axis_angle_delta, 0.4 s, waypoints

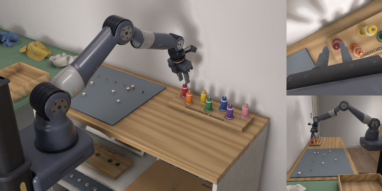R 747 -134 108, 31 -7 -95, -19 -98 1, 31. Base. Camera -700 -991 1009, 69 52 -51, 59 -80 -3

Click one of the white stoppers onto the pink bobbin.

position: 0.0 8.7 1.9; rotation: -0.03 -0.39 0.92 7.5; gripper: 2.8
base: 0.0 0.0 0.0
